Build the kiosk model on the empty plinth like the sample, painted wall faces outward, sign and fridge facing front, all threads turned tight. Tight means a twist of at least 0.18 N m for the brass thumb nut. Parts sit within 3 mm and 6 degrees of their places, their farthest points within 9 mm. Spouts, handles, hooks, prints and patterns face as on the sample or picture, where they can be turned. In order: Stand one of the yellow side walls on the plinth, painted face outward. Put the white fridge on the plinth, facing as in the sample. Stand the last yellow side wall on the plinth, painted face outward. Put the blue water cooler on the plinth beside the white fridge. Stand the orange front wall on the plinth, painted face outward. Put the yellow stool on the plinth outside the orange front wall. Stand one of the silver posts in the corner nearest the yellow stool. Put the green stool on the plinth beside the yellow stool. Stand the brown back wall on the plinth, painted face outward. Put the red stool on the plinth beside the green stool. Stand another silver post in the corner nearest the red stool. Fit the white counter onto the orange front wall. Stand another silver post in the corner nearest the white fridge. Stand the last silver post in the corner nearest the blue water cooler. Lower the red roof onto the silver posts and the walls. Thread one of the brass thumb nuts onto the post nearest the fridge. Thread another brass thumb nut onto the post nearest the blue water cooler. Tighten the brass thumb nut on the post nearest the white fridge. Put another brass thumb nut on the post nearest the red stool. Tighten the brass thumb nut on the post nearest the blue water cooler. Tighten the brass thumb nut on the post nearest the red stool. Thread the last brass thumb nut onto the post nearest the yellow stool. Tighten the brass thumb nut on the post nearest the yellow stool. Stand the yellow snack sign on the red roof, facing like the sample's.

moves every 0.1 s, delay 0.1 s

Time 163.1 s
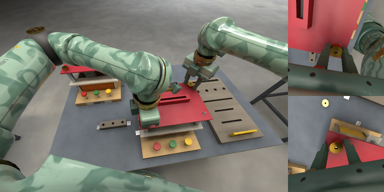C553 R550592333500600499584500446037e602543283 L501592291499600500484500401026e436543320

R500500499500465500475 L500501499499535500511
R500500499500481500500 L500500499500519500500
R500500500500496500500 L500500499500504500500
R500500500500513500500 L500499499500486500500
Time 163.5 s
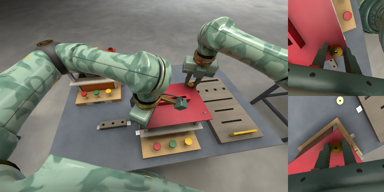C553 R550592333500600499597500476026e602546283 L501592291500600500453500412037e436547320

R500500500500527500500 L500499499500470500500
R500500499500539499500 L500499499500456500500
R500500499500544499500 L500500500500451500500
R500500499500530500500 L500500500500468500500e499491501
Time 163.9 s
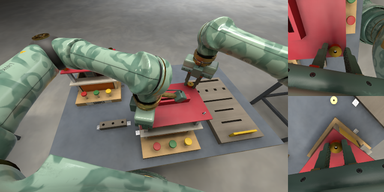C553 R550592333500600499577500436026e602542283 L501592290499600500502500400037e436540321

L500499500500488500500
hold
hold
hold
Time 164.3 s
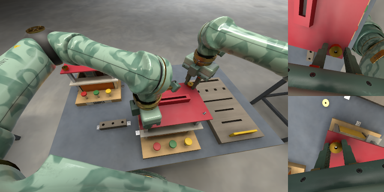C553 R550592333499600499564500423026e603541283 L501592291499600500522500402037e436539321

L500500499
hold
L500500498
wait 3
R500500500500514500500 L500500500500486500500
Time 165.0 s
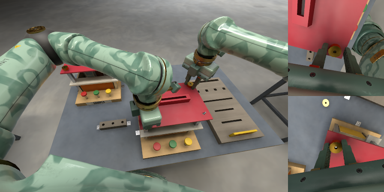C553 R550592333499600499564500423026e603541283 L501592290499600500521500402037e436539321

R501500500500530499500 L500500500500471499500
R501501500500542499500 L500499500500459499500
R500501500500550500500 L499499500500451500500
R500501499500554500500 L500499500500447500500
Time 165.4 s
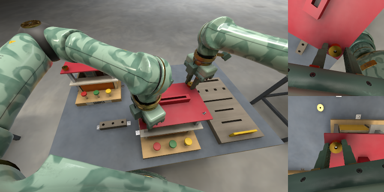C553 R550592333500600499519499402026e603536283 L501592290500600500565500424037e435532321

R500501499500555500500 L501500500500447500500
R500501500500555500500 L500500500500447500500e502483498
R500501500499555500500 L500499500500446500500
R500501499499555500500 L500499500500447500500
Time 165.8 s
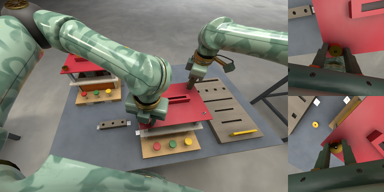C553 R550593333500600499432499427026e602530283 L501593291500600501600500505037e436524320

R500501499500555500500 L500500500500447500500
R500501499500555500500 L500499500500447500500
R500501499500555500500 L500499499500447500500
R500501499500554500500 L500499500500447500500
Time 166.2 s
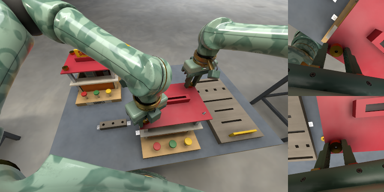C553 R550593333500600500400500502026e601523283 L501593291499600501564500577037e439514318

R500501500500553500500 L500500500500446500500
R500501500500544500500 L500500500500446500500
R500501499500533500500 L500499500500450500500
R500501499500518500500 L500499500500470500500
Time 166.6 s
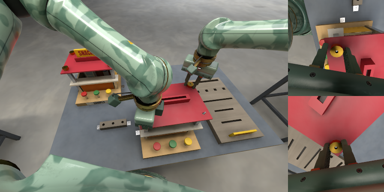C553 R550593333500600500423500564026e599517283 L501593291499600501489499599037e441505314

R500501500500506500500 L500499499500490500500
hold
hold
L500500500
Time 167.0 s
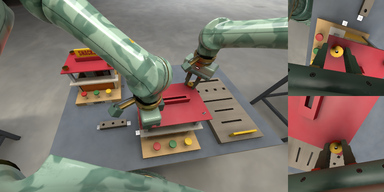C553 R550593333500600500427500568025e599517283 L501592291499600501480499598037e442504314

hold
L500500501
hold
hold
hold
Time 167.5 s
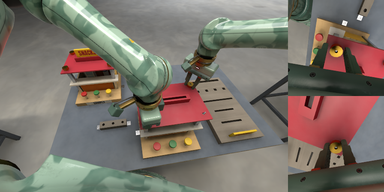C553 R550593333500600500427500568025e599517283 L501593291499600501481499598037e442504314

L500500500499488499500
L500500500499477499475
L501499499500483499500
L501499499500494500500
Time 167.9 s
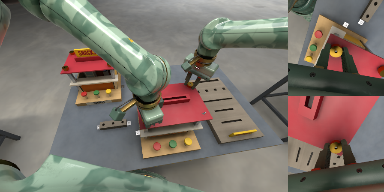C553 R550593333500600500427500568025e599517283 L501593291500600500459500591026e442502313

hold
L500499500500503500500
L500499500500515500500
R500500500500502500500 L500499500500529500500
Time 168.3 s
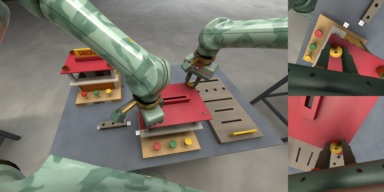C553 R550593333500600500427500568025e599517283 L501593291499600500468500595026e441503313

R500500500500513500500 L500500500500542500500
R500500500500524500500 L500500500500548500500
R500500500500519500500 L500500500500533500500
hold
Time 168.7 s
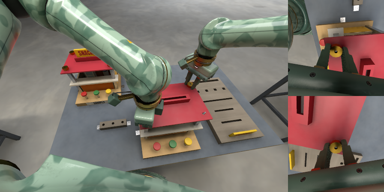C553 R550593333500600500445500583025e598515283 L501593291499600499526501596025e439510316

hold
L500500499500500500500
R500500499500501500517 L500500499500502500500
L500500499500513500500
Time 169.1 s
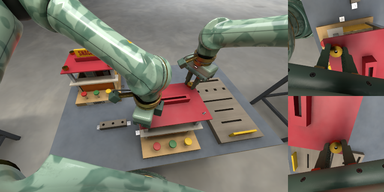C553 R550593333500600500446500584034e597515283 L501593291499600500529501596025e439510316

R500500500 L500500499500527500500
L500500499500540499500e496519505
R500498499500499500500 L500500499500548499500
R502489499500496500500 L500500499500551500500
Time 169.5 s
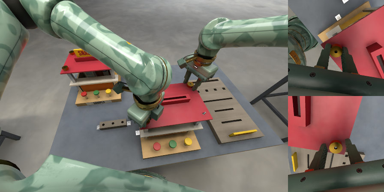C553 R550593333500600499446500584042e598515282 L501592291499600500576501565025e438516318

R504479499500491500500 L500500499500552500500
R507476499500482500500 L500500499500553500500
R511478500500472500500 L500500499500553500500
R514483500500464500500 L500500499500552500500
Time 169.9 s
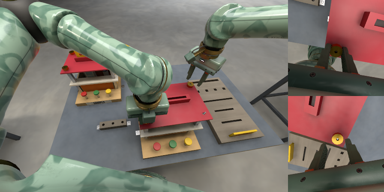C553 R554583333500600500425500566042e601513280 L501592291499600500600501491025e437525320

R515488501500459500500 L500500499500553500500e497524503
R514494502500458500500 L499500499500553500500
R513497503500457500503 L499500499500553500500
R511499503500457500500 L500500499500553500500
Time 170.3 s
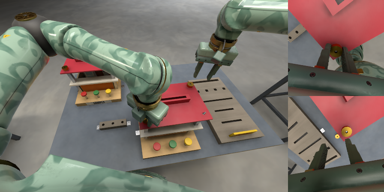C553 R560580334499600500400499500045e606518278 L501592290499600500554501416025e435534321

R510501504500457500500 L500500499500553500500
R509504505500457500500 L500500499500552500500
R509506506500457500500 L500500499500549500500e501522499
R507507507500458499500 L500500499500530500500
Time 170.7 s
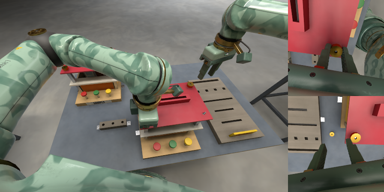C553 R564581336499600499416498446045e608525278 L501592290499600500489500401025e436543320

R506509508501457499500 L500500499500511500500
R504511509501457500500
R504514510500457500500
R503518511500458500500
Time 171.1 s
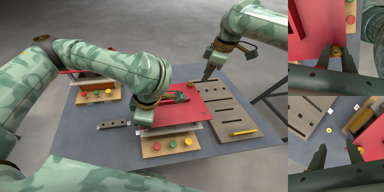C553 R566586341499600499467499406045e606534280 L501592290499600500479500402025e436544320

R501522512500457500500
R500527513501457500500
R499533513501458500500e488525506
R498541513501460500500
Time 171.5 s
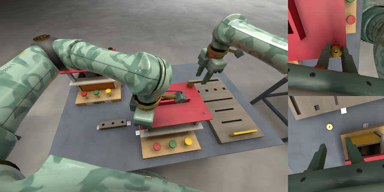C553 R567599347499600499531499405045e601545283 L501592290499600500479500402025e436544320

R497547513501463500500
R497554511501470500500
R497556508501478500500
R498553505501487500500
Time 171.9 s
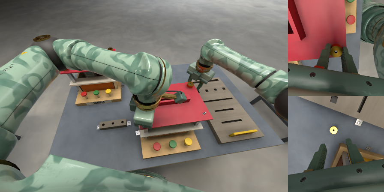C553 R566622351499600498570499429045e593559285 L501592290499600500479500402025e436544320

R499549503501493499500 L500500499500502500500
R499538501502497499500 L500500499500512500500
R499524500502499500500 L500500499500522500500
R500512500 L500500499500517500500
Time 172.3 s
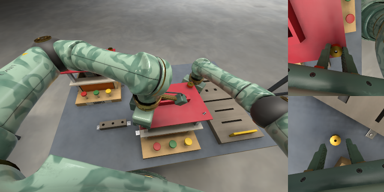C553 R565640352500600499575500434045e586567285 L501592290499600500461500408025e436546320

hold
hold
hold
R500505500 L500500499500501500517
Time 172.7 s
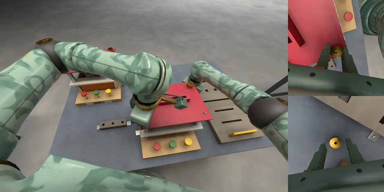C553 R565640352500600500575500434045e586568285 L501592290499600501459500409026e436546320

R500511501
R500511500500499500500
R500509500 L499498500
L499490500
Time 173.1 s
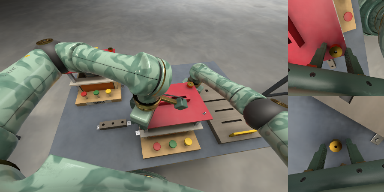C553 R565645352500600500575500434045e583569285 L501592290499600500458500409042e436546320

R500501500500500500460 L496482502
R500499500500500500460 L486478507
R499499499500500500460 L476477512
R499499499501500500490 L466476517
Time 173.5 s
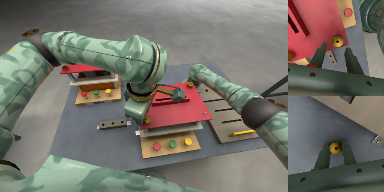C553 R565645353500600500575500434026e583569285 L495583293499600501459500409042e429539320

R500499500500500500490 L459476521
R500499500500500500490 L457477522
L456476522
L457476522499500500500
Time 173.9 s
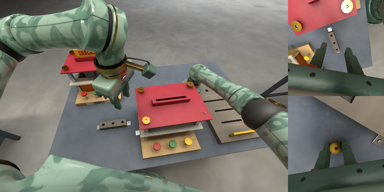C553 R565645353500600500575500434026e583570285 L477573303500600500458500409042e407533313

L457476522
L459476521500500501500
L464478518
L473483514
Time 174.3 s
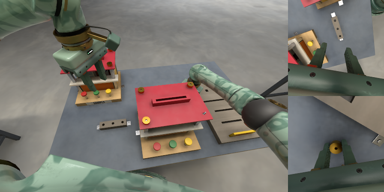C553 R565645353500600500575500434026e583570285 L458562313500600499458500409042e391529303

L482488509
L491494504
L498498501
hold
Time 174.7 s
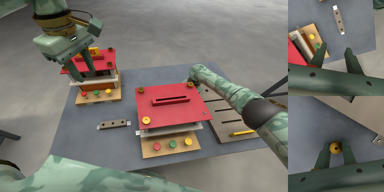C553 R565645353500600500575500434026e583570285 L455560315500600499458499409042e388528300

hold
R500487500
R500474500
R501464499e517483501
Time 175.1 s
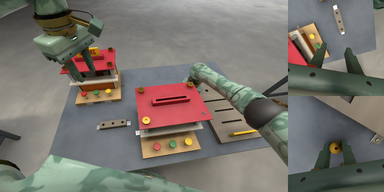C553 R565639353500600500575500434026e586568285 L455560315500600499458499409042e388527300

R501459498
R502451496499498500500
R505446493499494500500
R511445487499487500500
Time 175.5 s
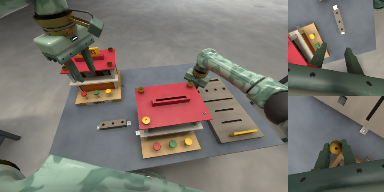C553 R567616350500600500580500440026e595558284 L455560315500600499458499409042e388527300

R516447480499480501500
R520451471499472501500
R522457464499465500500
R519464460499459500500
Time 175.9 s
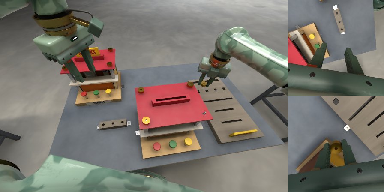C553 R576596337500600501598500481026e610550276 L455560315500600499459499409042e388528301

R514472459499456500500
R507477459499454500500
R500482460499454500500
R491486462499455500500
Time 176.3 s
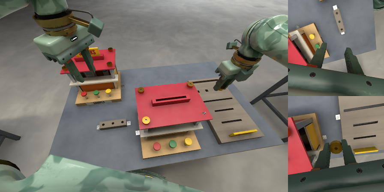C553 R578587322500600501592500540026e621547264 L455560315500600499459499409042e388527301

R483489463499454500500
R475492465498454500500
R469494467498455500500
R463498470499457500500
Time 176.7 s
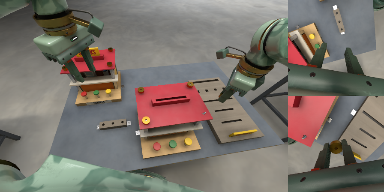C553 R566583305500600500539500592026e622547262 L455560315499600499459499409042e388527301

R461503473499461500500
R470509481499472501500
R481513489499484501500
R491509496500493501500 L500499500
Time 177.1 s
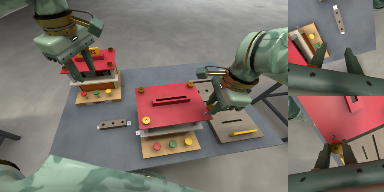C553 R556587298500600499505501600026e618552267 L455560315499600499458499409042e388527301

R497503499500498500500
hold
R500499499
hold
R500501500
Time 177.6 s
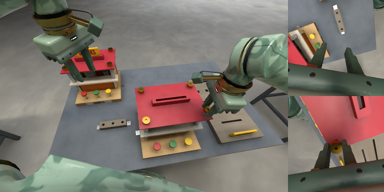C553 R555588298500600499503501600026e618553267 L455560315499600500458499409042e388527300

R499502500
R499503500
R500504499
R500505499501500501500
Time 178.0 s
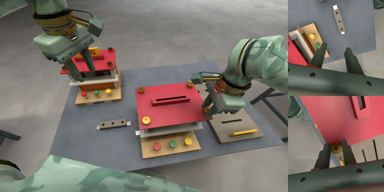C553 R555589298500600499503501600026e617554267 L455560315499600500459499409042e388527300

R500505500
R500505500500500500500
R500504500
R500503499
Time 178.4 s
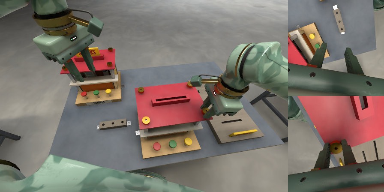C553 R555592298499600500503500600026e617556266 L455560315499600500459499409042e388527300

hold
hold
R500500500500515500500
R500500500500531500500
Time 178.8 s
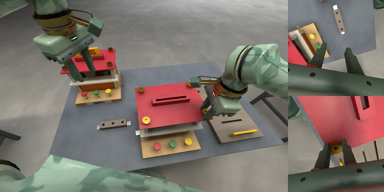C553 R555592298499600500512500599026e617556266 L455560315499600500459499409042e388527301

R501500500500544500500
R501500500500553500500
R501500500500556500500
R500500500500556500500
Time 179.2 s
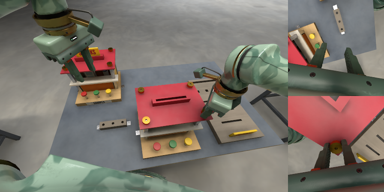C553 R555592299499600500577500564026e619549266 L455560315499600500458499409042e388527301

R500501500500557500500e502488500
R501501500500558500500
R501501499500558500500
R501501499500557500500
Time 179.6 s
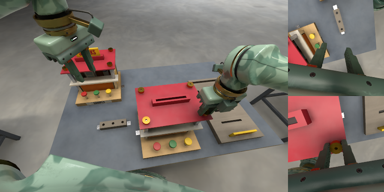C553 R555592299500600500600500492026e620542266 L455560315499600500458499409042e388528301

R500501499500557500500
R500501499500557500500
R500501499500557500500
R500501499500557500500
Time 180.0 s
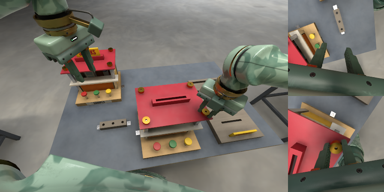C553 R555592299500600500559500419026e620536266 L455560315499600500458499409042e388528301

R500501499500558500500
R500501499499557500500
R500501499499557500500
R500500499500557500500
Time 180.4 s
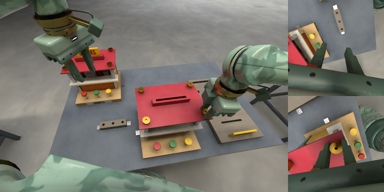C553 R556592298500600499475499403026e620529266 L455560315499600500458499409042e388528301

R500500499500558500500
R500500499500558500500
R500501499500557500500
R500501499500557500500
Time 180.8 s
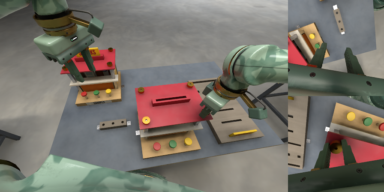C553 R555592298500600499409499458026e619523266 L455560315499600500459499409042e388528301

R499501500500558500500
R499501500500556500500
R500500500500546500500
R500500500500535500500
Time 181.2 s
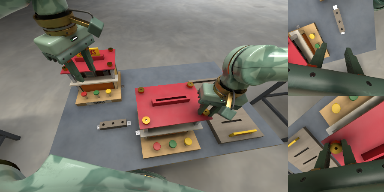C553 R555592298500600499408500539026e617517266 L455560315499600500459499409042e388528301

R500500499500519500500
R500500499500506500500
hold
hold
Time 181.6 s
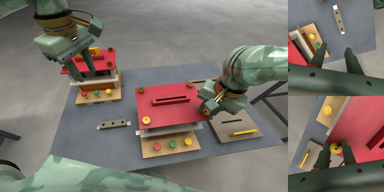C553 R555592298500600499421500561026e617515266 L455560315499600499458499409042e388528301

R500500499500499501511
R500500499500496501500
R500500499500485500500e503508500
R500499500500471500500
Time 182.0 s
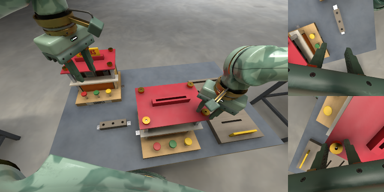C553 R555592298499600499415500552037e618517266 L455560315500600500458499409042e388527301

R500499500500457500500
R501500500500448500500
R501500499500445500500 L500500499
R500500500500443500500
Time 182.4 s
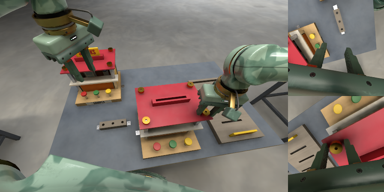C553 R555592298499600498400499491037e619522266 L455559315500600500459499409042e388527301

R500500500500443500500
R500500500501443500500
R500499500501443500500
R501499500500444500500
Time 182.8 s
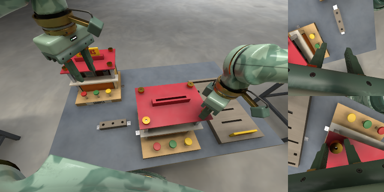C553 R555592298500600499443499418037e620528266 L455560315500600500458499409042e388527300

R500500500500444500500
R500500500500443500500
R500500499500444500500
R500500499501443500500
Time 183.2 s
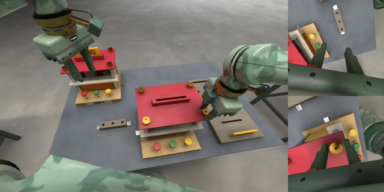C553 R555592298500600499525499403037e620534266 L455560315500600500459499409042e388527300

R500500500501443500500
R500500500500444500500
R499500500500444500500
R499499499500444500500e498518500
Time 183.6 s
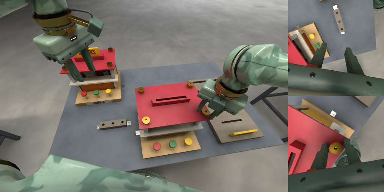C553 R555592298500600499590500457037e620540266 L455560315499600500459499409042e388527300

R500499499500444500500
R500500500500443500500
R500500500500443500500
R500500499500445500500
